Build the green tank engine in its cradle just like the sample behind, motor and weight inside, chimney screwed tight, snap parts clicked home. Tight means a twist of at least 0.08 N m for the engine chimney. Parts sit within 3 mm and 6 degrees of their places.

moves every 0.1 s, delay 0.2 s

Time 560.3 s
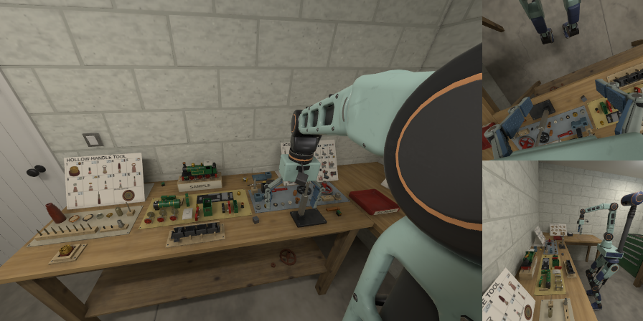C529 R541601347500600499400500497138e533510262

hold
R500497500
R500490500e500491500
R500482500e500482500
R500477500e500478500
R500476500e500479500
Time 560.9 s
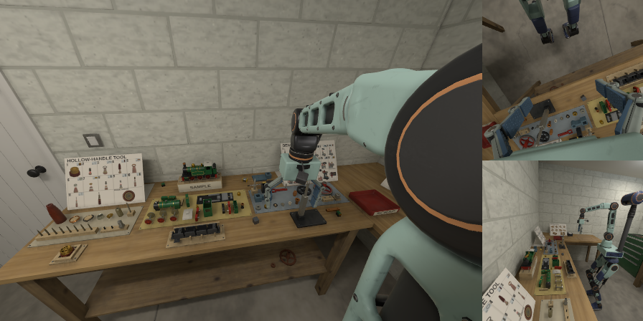C529 R541600347500600499400500497138e533510262

R500477500e500479500
R500480500e500480500
R500485500e500481501
Re500486502
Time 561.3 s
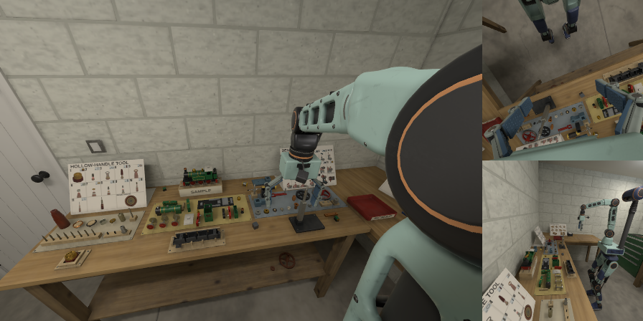C529 R541599347500600499400500497138e533510262

hold
hold
hold
hold
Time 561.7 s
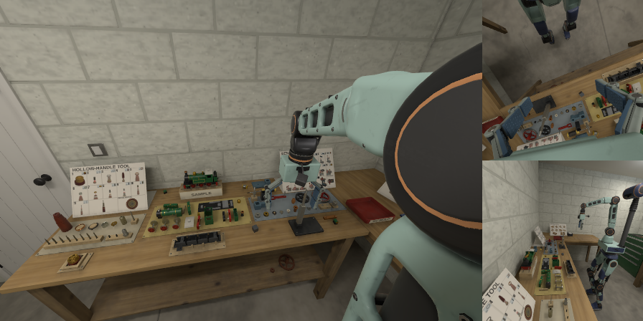C529 R541602347500600499400500497138e533510262

R500499500
B506500502
B518499505
B531498509
B543497513
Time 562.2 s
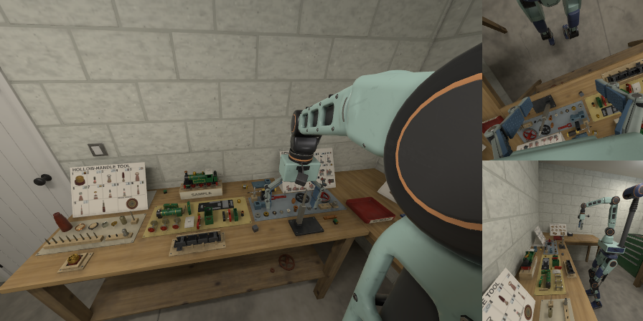C528 R541601347500600499400500497138e533510264

B553496516
B559496517
B560496517
B561496518
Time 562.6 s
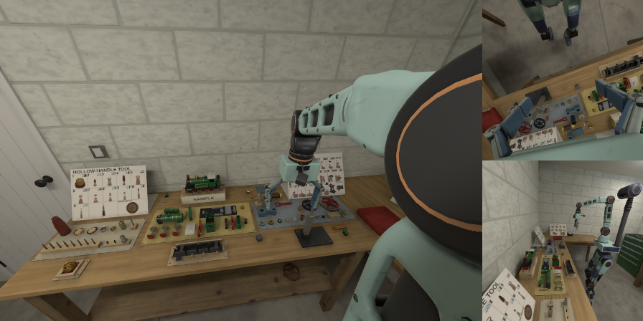C529 R541601347500600499400500497138e533510265

B558496518
B553497516
B543497513
B531498509
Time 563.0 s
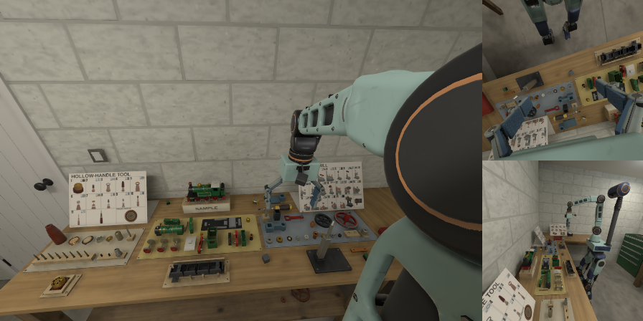C529 R540601347500600499400500497138e533510265

B518499505
hold
hold
hold
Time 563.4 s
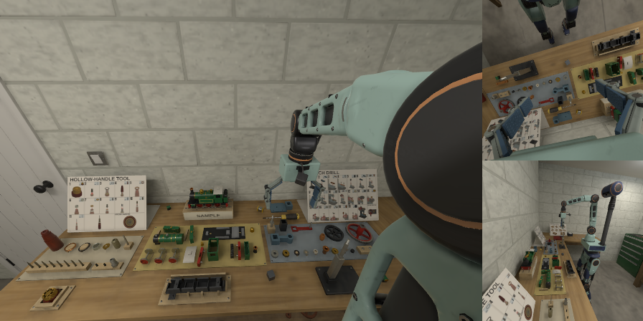C529 R541601347500600499400500497138e533510262

hold
hold
hold
hold
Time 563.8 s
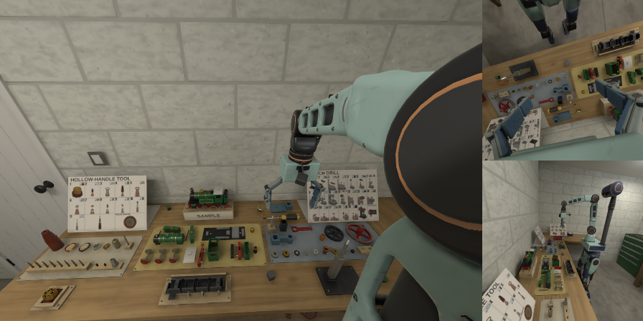C529 R541601347500600499400500497138e533510262

R508499499500502500460
R518499498500504500460
R533504497500512500460
R547509496500520500460
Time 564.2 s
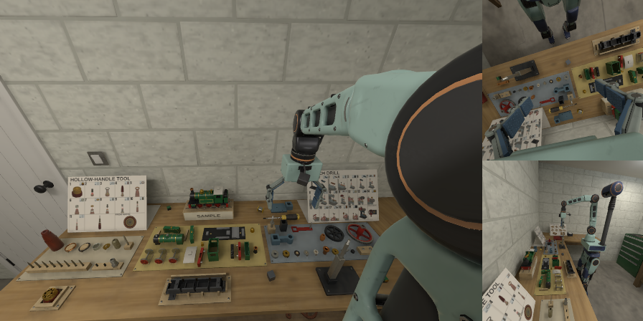C529 R544601346500600499400500500129e534510262

R554512496500523500460
R556514495500524500460
R556516495500525500460
R556517494500525499460
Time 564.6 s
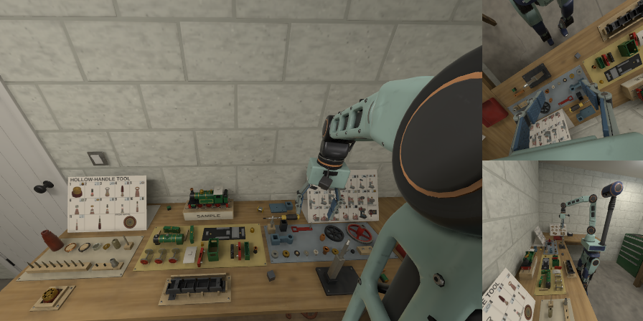C529 R567606345499600499406499533073e537511266

R557517494500525499471
R554517495501524499500
R548517496501521499500
R541518496500518499500
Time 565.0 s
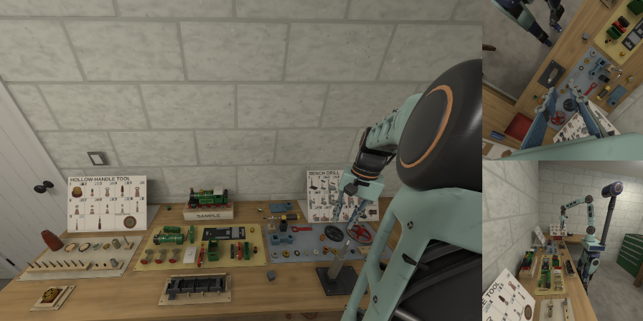C529 R594615342499600500427499569029e545513274

R537527496500517499500
R536536497500516499500
R537543497500516499500
R537544497501516499500
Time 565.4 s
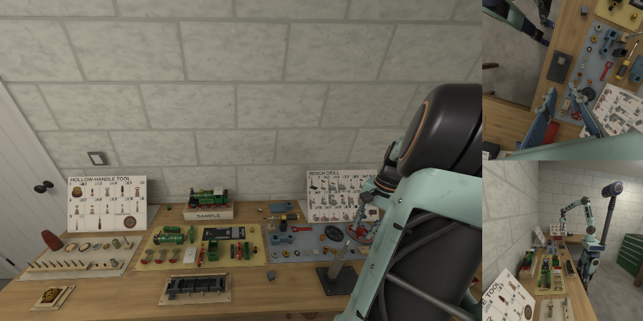C529 R608625341499600499445500583029e554518284

R538545497501517499500
R538546497501517499500
R538545497500516499500
R537544497500516499500
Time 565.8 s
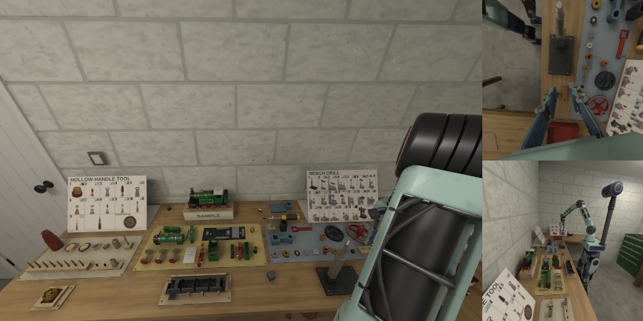C529 R625645339499600500468500595029e567527295

R537545497501516499500
R536545497501516499500
R531540497501513499500
R525534498501510499500e523527506
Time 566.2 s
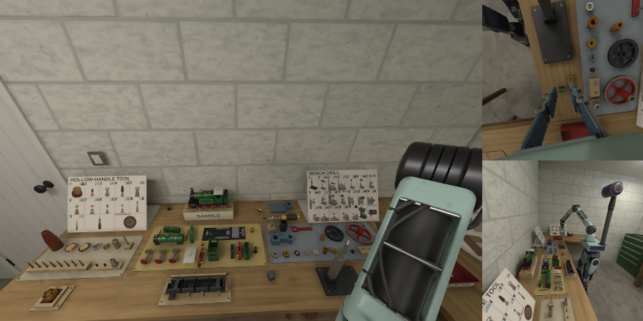C529 R641665338499600500492500600029e581542303

R516523500e515518503
R509515500500502499500e508511502
R503508501
R501505500
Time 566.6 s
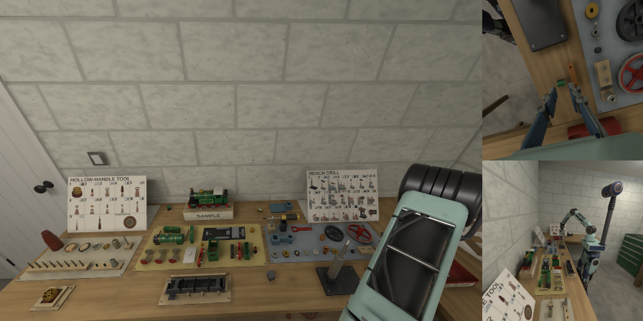C529 R649676337499600500502500600029e588551305

R500503500
hold
hold
hold
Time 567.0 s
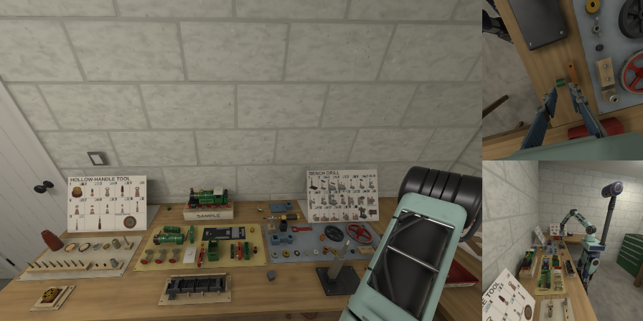C529 R649678337500600500502500600029e589552306

R500501500
hold
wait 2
R499507498500499499500
R498515497500498499500
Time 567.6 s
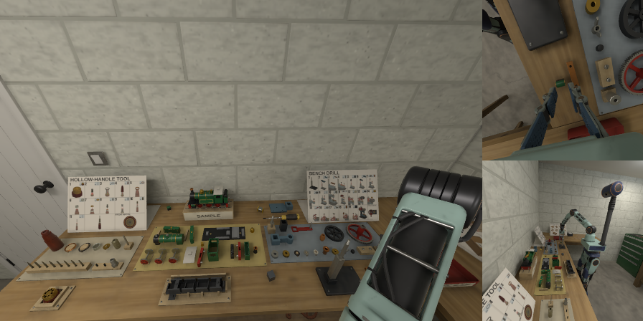C529 R649678337500600500502500600029e589552306

R499519498
R500518499
R500511500
R500504501
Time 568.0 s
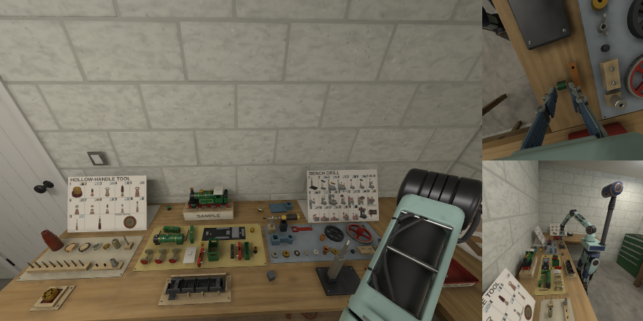C529 R649685336500600500500500600029e591556307

R500501500
hold
hold
R500500501500500500483
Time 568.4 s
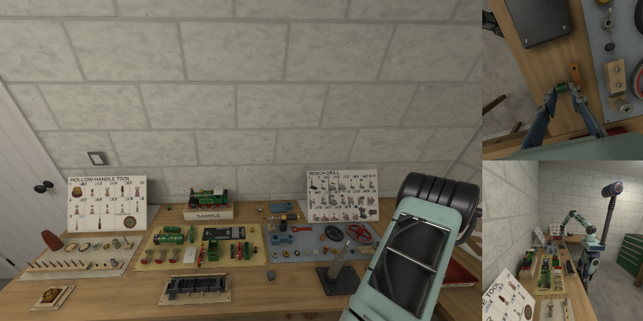C529 R649687336500600500500500600029e591557307

hold
R500500500
hold
hold
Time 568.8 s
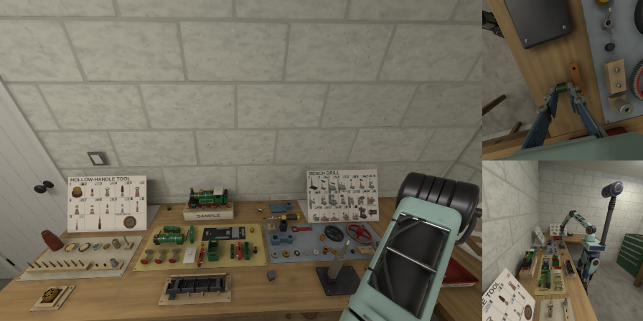C529 R649687336500600500500500600024e591557307

hold
hold
hold
R500491500
R500482500
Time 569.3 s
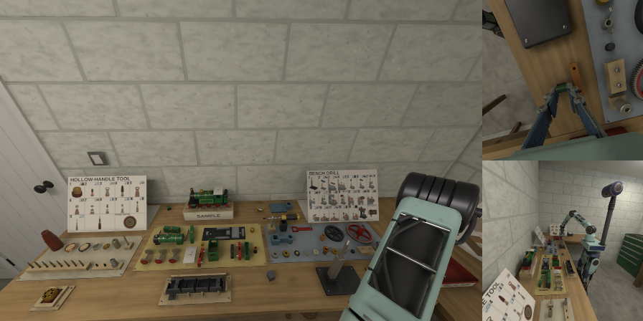C529 R649686336500600500500500600023e591557307

R499475500
R496474501
R481480507500498501500
R464487515500495500500
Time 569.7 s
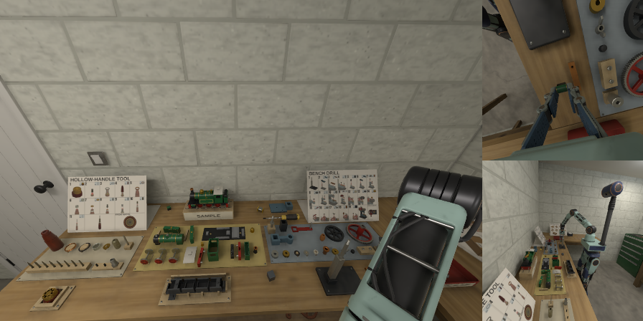C529 R648677336501600500500500600023e588550305

R451491521500491500500
R444492524500488500500
R444494523499488500500
R443495523499488501500
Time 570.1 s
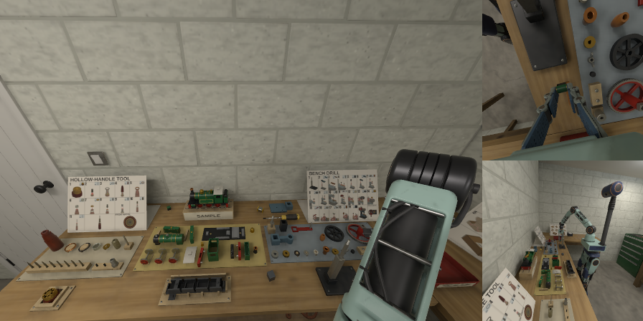C529 R629672344501600501488499599023e576541307

R443495522500487501500
R443495521500487501500
R441495519500487501500
R442496518500487500500
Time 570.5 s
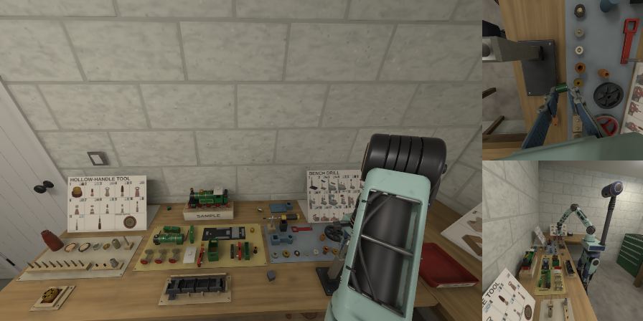C529 R603670354501600501469500595023e563535309

R442496516500487500500
R440496515500487501500
R441496513500487501500
R439497511500486501500
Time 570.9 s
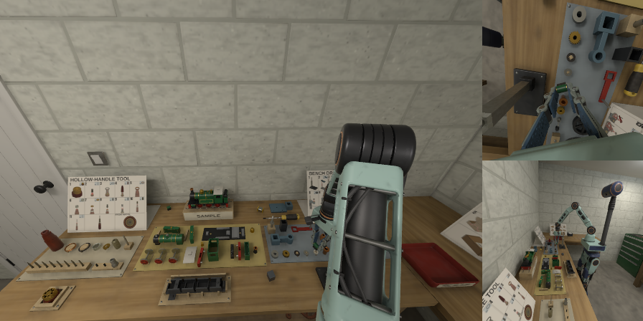C529 R578668361501600501450500587023e550531310

R439497508500486500500
R440496505499487500500
R440497503500487501500
R440497501500487501500
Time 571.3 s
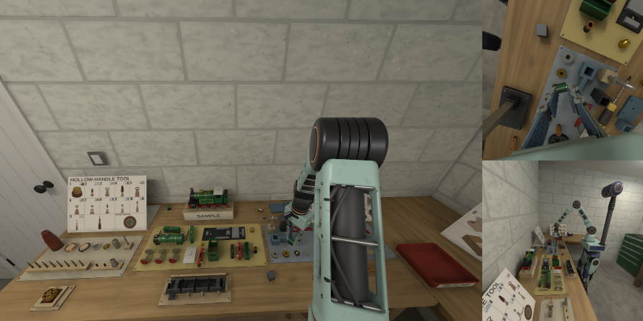C529 R551666365501600500433500574023e538529309

R438497497500486501500
R439497495500486500500
R439498493500487500500
R439498490500487501500
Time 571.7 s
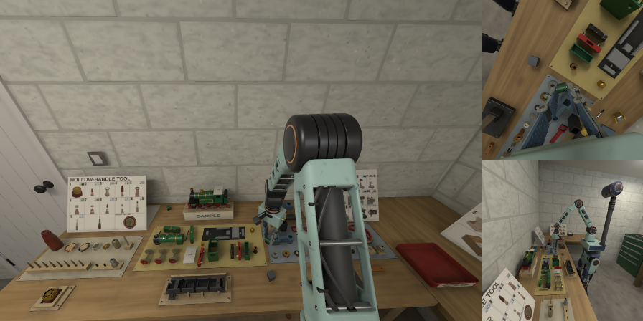C529 R524665364500600501419500559023e527528307

R440498488500486501500e481499495
R440497486500486501500e480500495
R441498484500487500500e478501495
R441499482500487500500e477503495
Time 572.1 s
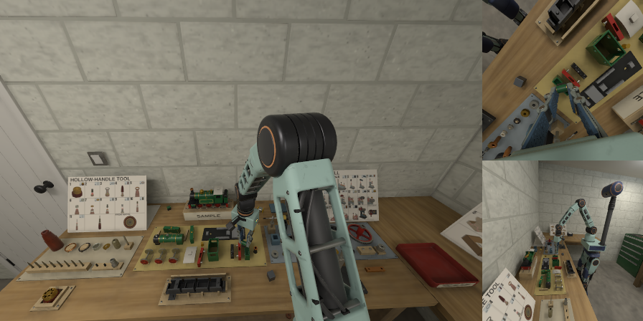C529 R497664359500600501409500541023e516527304

R441500481500487501500
R443502480499488501500
R443503478499487501500
R444504477500487500500
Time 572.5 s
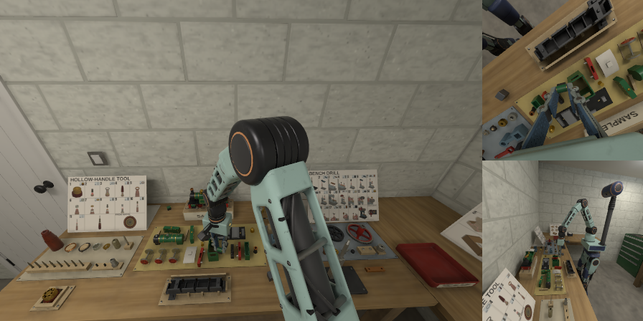C529 R471664351500600500403500522023e506529302

R445505477500488500500
R445506477500488501500
R451507479500490501500
R460507482500493501500
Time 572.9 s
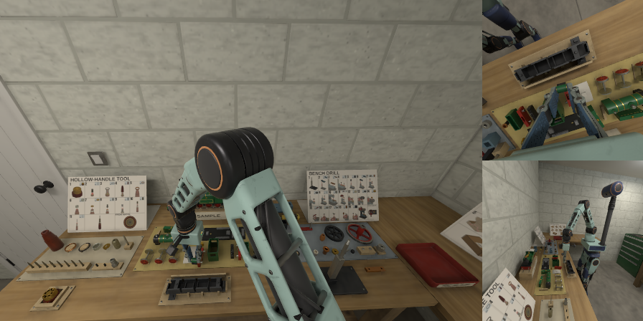C529 R447667340500600500400500503023e494533301

R473506487500496501500
R485506493
R494505498
R498505500
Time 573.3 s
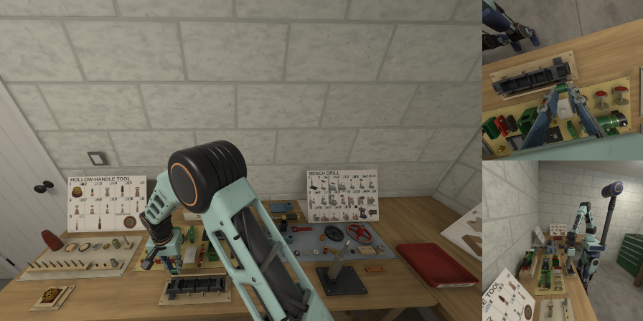C529 R434669334500600500400500496023e486538299

R500504500
hold
R500501500
hold
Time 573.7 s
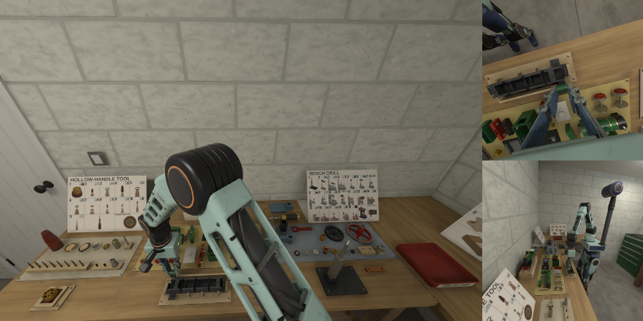C529 R434671334500600500400500496023e485538300

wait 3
R501501500
R503502500500500499500
R503503500
R501504500
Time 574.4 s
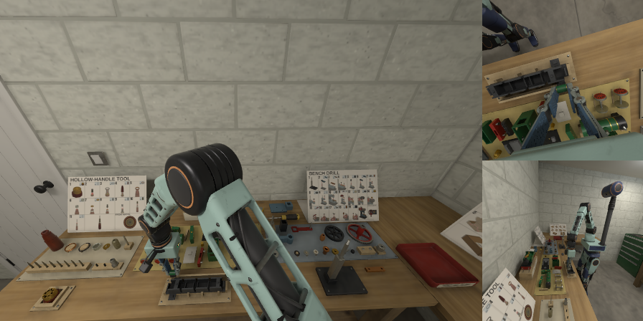C529 R434672334500600500400500496023e485539300

R500505500
R500505500
R500505499
R500505499
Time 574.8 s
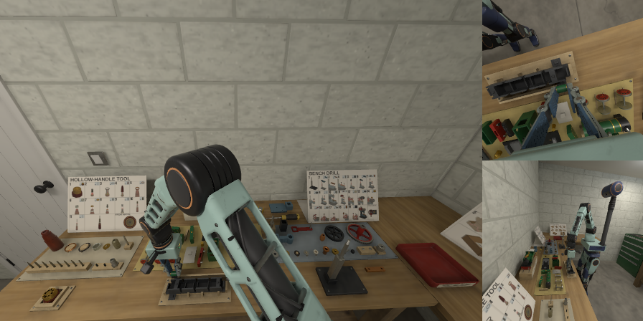C529 R434673334501600500400501496023e484540300

R500505500
R500505500
R500505500
R500505500
